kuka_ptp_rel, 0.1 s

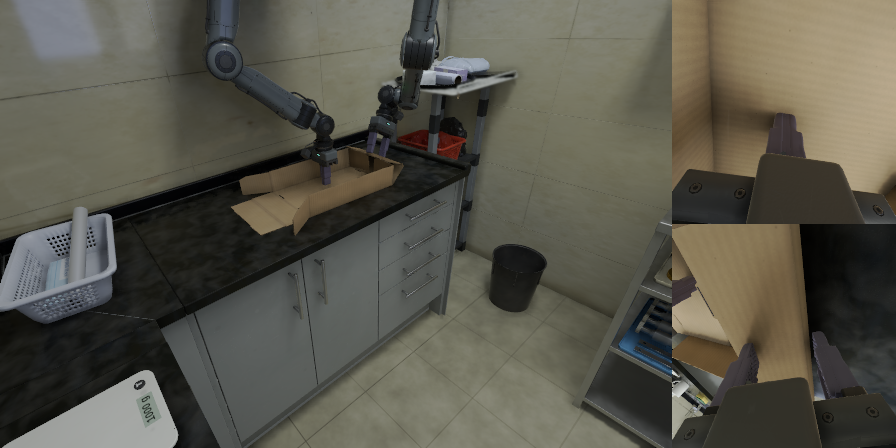R joints 1 -7 7 59 -70 -85 20, 242 -99 883, -46 24 -86, 56 -67 -49, 60. L joints -11 19 -58 79 -1 -57 11, 140 87 815, 0 0 -100, -76 -65 0, 0. Torso joints 731. Base. Camera -1046 -55 1338, 86 8 -51, 6 -100 -6

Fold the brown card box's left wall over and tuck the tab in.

R: PTP_REL {A1 -1.94, A2 0.37, A3 -4.48, A4 2.50, A5 2.79, A6 0.59, A7 1.34}
R: GRIP(60.1)
